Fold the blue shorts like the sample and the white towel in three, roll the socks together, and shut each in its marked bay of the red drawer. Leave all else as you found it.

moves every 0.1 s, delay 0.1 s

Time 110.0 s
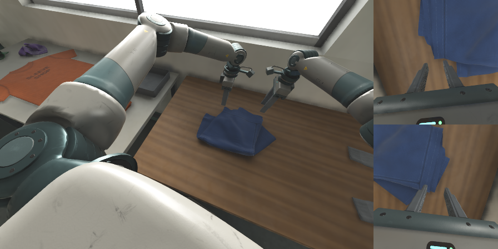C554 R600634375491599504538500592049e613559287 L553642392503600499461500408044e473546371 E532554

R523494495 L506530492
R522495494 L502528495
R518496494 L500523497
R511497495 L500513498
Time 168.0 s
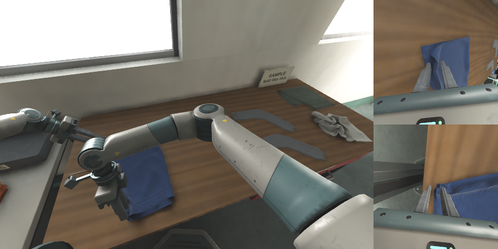C546 R442642280510594467474535590028e517574328 L382645363560578517572438530028e337558273 E502546

R515478514506500502500 L500473493501512518500
R520477515506500502500 L502470493501512519500
R523477517506500502500 L504469492501512519500
R522480515505500501500 L505471493501510516500
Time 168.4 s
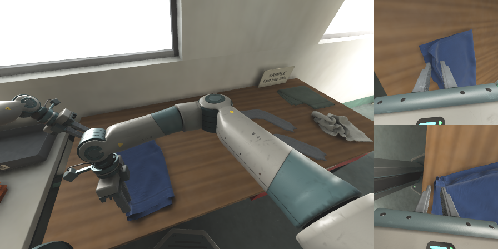C546 R447634285508596473474528592028e523567331 L381636361545589511587454519028e336553272 E502546

R519484512 L504476494501508512500
R512490507502499500500 L503485496501505507500
hold
hold
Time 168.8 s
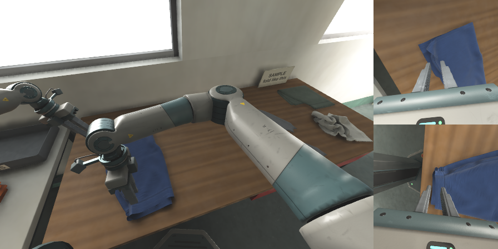C546 R452630289507597477473524593028e528563333 L382628360533594509594466510028e336551273 E502546

R501499499500500500500
hold
hold
hold
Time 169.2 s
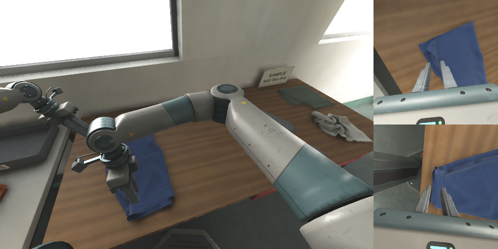C546 R453629289507597477473524593028e528563333 L382628360533594509594466510028e336551273 E502546

R509499501501501501530 L505496497501503501524
R519498504501501502500 L509493495501507503500
R533496509502502503500 L517489492503512504500
R544495513503503504500 L523487490504516505500
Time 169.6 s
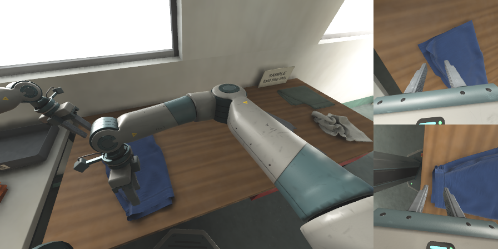C546 R456629290506597477473523594058e534563335 L384627359532594509594467505052e337550273 E502546

R550495515504504505500 L527487487504518506500
R551496514504504506500 L529488486504519506500
R550496514504504506500 L531489485504519506500
R548497514503503505500 L532491485505520506500
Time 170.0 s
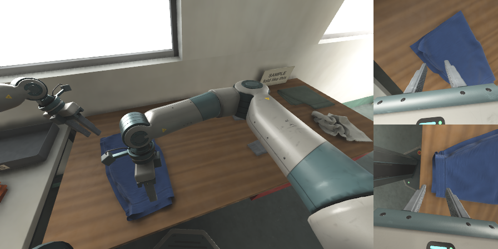C546 R473628295498598482476517596058e554562338 L393623355527596507595475482052e337549274 E502546

R545497514503503505500 L534492484505520506500
R543498513503503505500 L535494484505520506500
R540498512504504505500 L537495483504520506500e507494517
R538499512504504505500 L538496483504519506500e508494519
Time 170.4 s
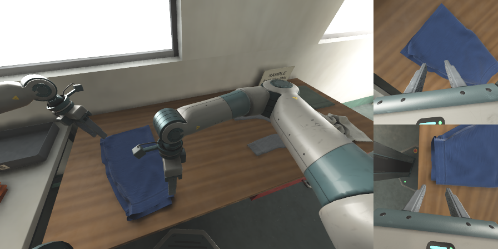C546 R486627300492599486479512597058e574562336 L403622350522597507591482462052e338548277 E502546

R535499511504504505500 L539497482504519507500e508493520
R532499510504503505500 L539498482504520506500e511495524
R529499509504503505500 L540499481504520506500e512494525
R527500509504503504500 L542500481504520505500
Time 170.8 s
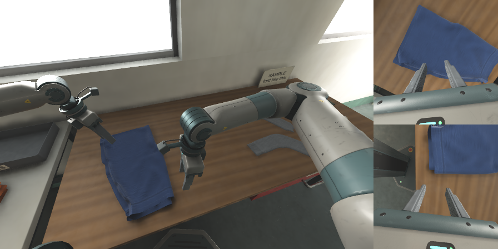C546 R498628304484598492483506598058e590563332 L417621344516598508579492439052e341546284 E502546

R525503509504503504500 L544502479503520504500
R524503510505503504500 L546503479503521504500
R523504511505503504500 L548506478502521503500
R522506511505503504500 L549509477502521503500
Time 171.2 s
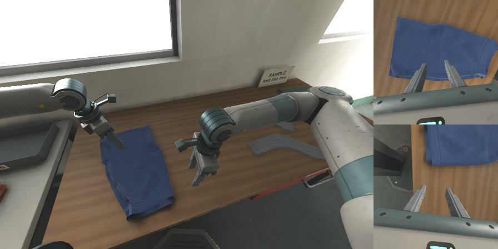C546 R506628307480598497486500599058e603564327 L431622337513599508563499422052e347545295 E502546

R520507511504503503500 L550511477502520503500
R518508510504503503500 L550512477503519504500e536500547
R516508510504503503500 L550514477503519503500e540502547
R515509510504503504500 L550515477503518503500e546504548
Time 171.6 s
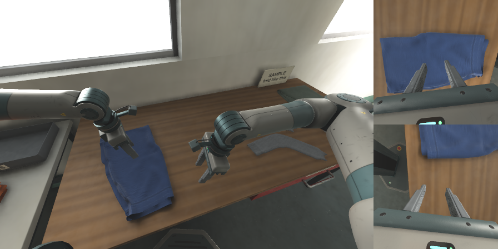C546 R512631311476597502489495599058e612567321 L445626330510599509546503411052e358545310 E502546

R513510509505502504500 L550516477502518503500e548508547
R511510509505502504500 L549516477502517503500e554510546
R508510508504502503500 L549517477502517503500e556513544
R507510508504503503500 L547517478502516503500e558514541
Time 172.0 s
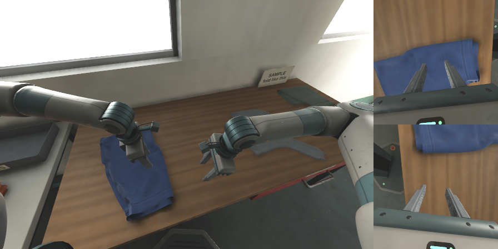C546 R515634314472596508492490599058e619570316 L461631323508599509527507404052e376548325 E502546

R504508506 L540515480502514502500e553513532
R503507504503502502500 L532512485501511502500
L519507490501507501500
hold
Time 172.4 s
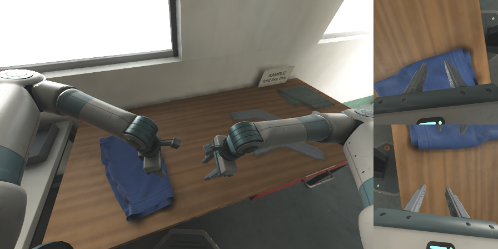C546 R517637316470595512495486599058e621573313 L474637317507599510511509401052e391552334 E502546

hold
hold
hold
hold
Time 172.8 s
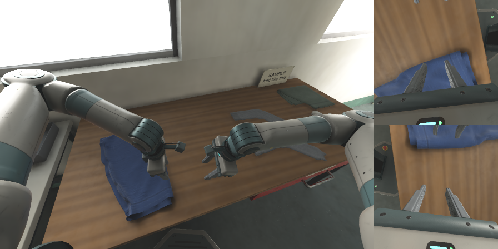C546 R517637316470595512495486599058e622573313 L475637316507599510509510401052e392552335 E502546

hold
hold
R499500499 L499500499
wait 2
R499499499
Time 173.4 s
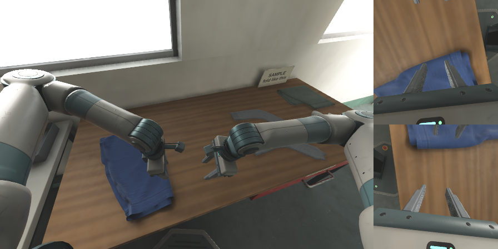C546 R517637316470595512495486599058e622573313 L475637316507599510509510401052e392552334 E502546

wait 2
B498500504
B491501517
L499499499 B482502534
B473503551
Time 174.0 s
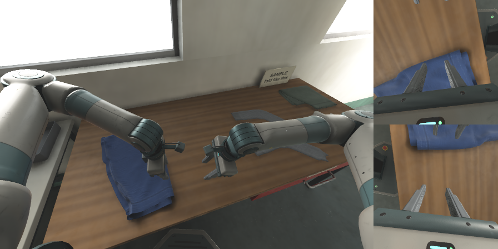C546 R516638316470594512495486599058e620573312 L475637315507599510509509401052e391552333 E502546

B467503562
B464503567
R500500499500500500500 B464502566
B468502559
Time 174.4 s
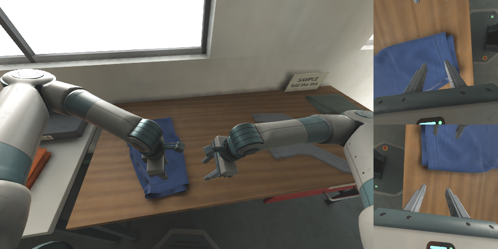C546 R517637316470595512495486599058e619573314 L475637316507599510509510401052e389552330 E502546

R502500501 B475502547
B485502531
hold
hold
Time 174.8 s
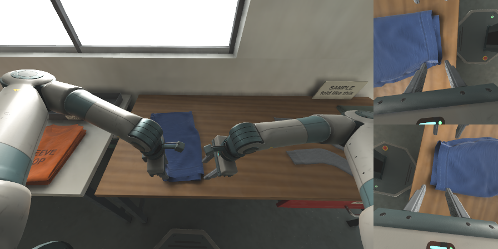C546 R517637317470595512495486599058e622573314 L475637317507599511509510401052e392552335 E502546

hold
hold
hold
hold
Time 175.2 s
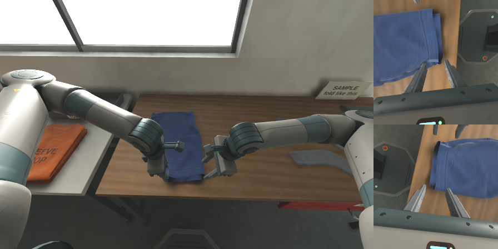C546 R517637316470595512495486599058e621573312 L475637316507599510509510401052e391552334 E502546

hold
hold
hold
R498503500500500499500 L501503499
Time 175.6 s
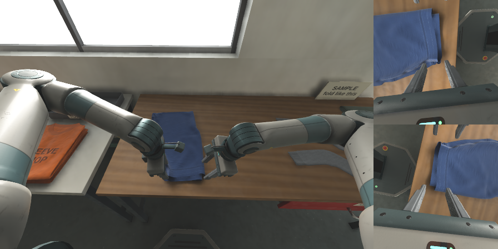C546 R517637317470595512495486599058e622573313 L475637316507599510509510401052e392552334 E502546

R495508500500500498500 L502508499
R492515501500501496500 L504515500500501501500
R490520503499502494500 L505521501
R490524503499502492500 L506525501500502501500
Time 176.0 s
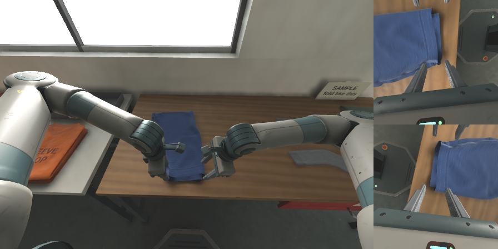C546 R515641317472595512495486599058e617576316 L476640317507599510509510401052e394555335 E502546

R492526503499502491500 L505526501500502501500
R494526501 L503527500
R496525500 L501526500e504519499
R498522499 L500524499e502515499
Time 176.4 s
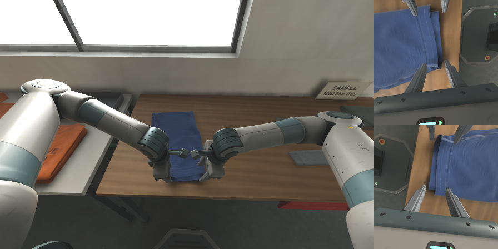C546 R513649318481597511496488599058e610581319 L478649317506599510507509401052e396563335 E502546

R498517499 L500518499e503513499
R499510499 L500511499e503507500
hold
hold
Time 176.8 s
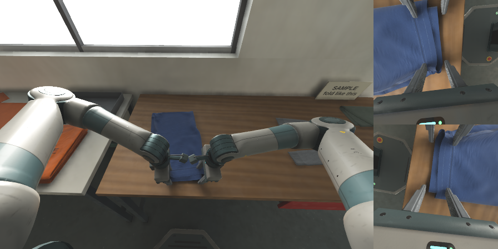C546 R512655318480597511496488599058e609584318 L477655317507599510507509401052e395566335 E502546

L500500499
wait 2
R500500499 L500500499
R500502499 L500501499
R499503499 L500502499
R499504500 L500502499
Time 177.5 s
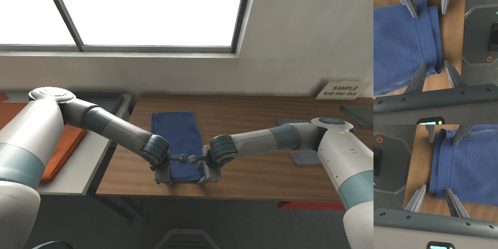C546 R512656318480597511496488599058e609584318 L478656317507599510507510401052e396566335 E502546

R499504500 L500502499
R500504500500500498500 L500502500
R500503499 L501503500
L501503500
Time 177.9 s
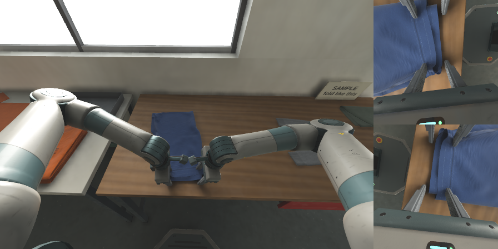C546 R512657318480597511496488599058e609585317 L477657317506599510507509401052e396567335 E502546

L501504500
R499502499
hold
hold
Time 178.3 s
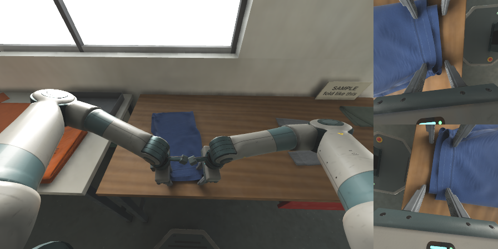C546 R512657319480597511496488599057e609585318 L478658318507599510507509401052e395567335 E502546

L500502500
R499502500
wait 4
R499502500501501498460 L500502500501500502460
R499502502501501498460 L499502502501500502460
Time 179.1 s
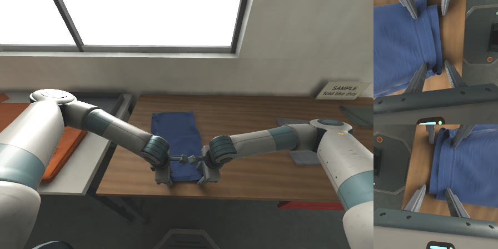C546 R512657319480597511496488599025e609585318 L478658318507599510506510401030e395567335 E502546

R500502503501501498460 L499502503501500502460
R500501503 L499502501500500502492
R500502504 L499503502500500501495
R500502504 L499503504500500501495
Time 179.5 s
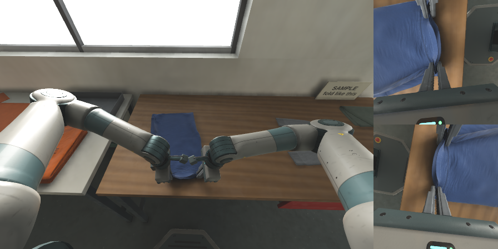C546 R511657320479597512496487599005e609585318 L478657319507599510506510401010e395567335 E502546

R500503505 L499502505500500502495
R500503505 L499502506
R501502505 L499502506
R501502504 L499503505
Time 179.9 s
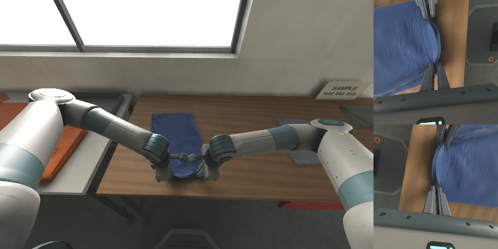C546 R511657321479597512496487599005e610585318 L478657320507599510506510401008e395566335 E502546

R500502504 L499502504
hold
R500503502
hold
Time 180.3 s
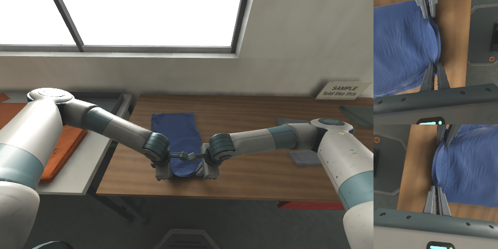C546 R511657322479597512496487599005e609585318 L478657321507599510506510401008e394566335 E502546

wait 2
R502499500499500499500 L498499501500499500500
R502495501499500501500 L498494501499499498500
R502488502498500503500 L498488502499499496500
R502482502498500506500 L498482502498500494500
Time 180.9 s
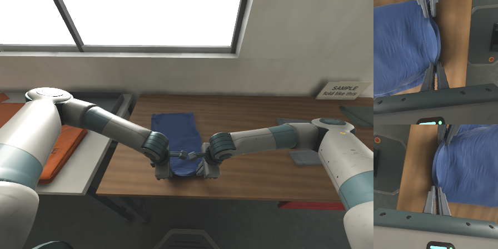C546 R512655322477597510496489599005e611584317 L477655321510599509507509401006e392565334 E502546

R501477503498500506500 L498478503498500495500
R501476503499500505500 L498475504498500496500
R501476505499500504500 L499475505499500497500
R501477507499500504500 L499477506499500497500
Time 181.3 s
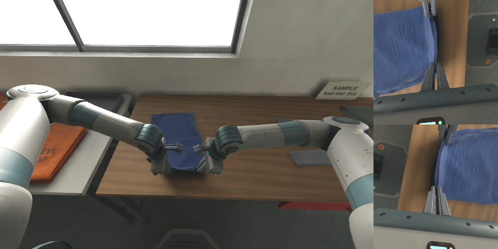C546 R512648324472596509497490599005e615580316 L477648323514599507507506400006e387560331 E502546

R501480507499500503500 L500480506e492485497
R500484505 L499485504e494487498
R500490502500500501500 L499491502e498490500
L499495500500500500500
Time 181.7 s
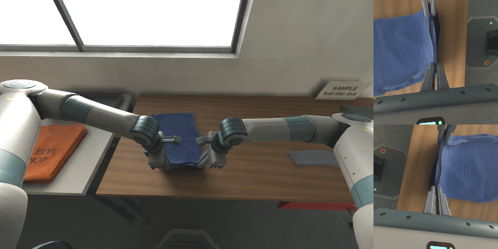C546 R512643326469595508497490599005e617577315 L477643325516598507508505400006e384557330 E502546

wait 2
L500499499
hold
R500497501 L500497501
R500492503 L500492503499501500500
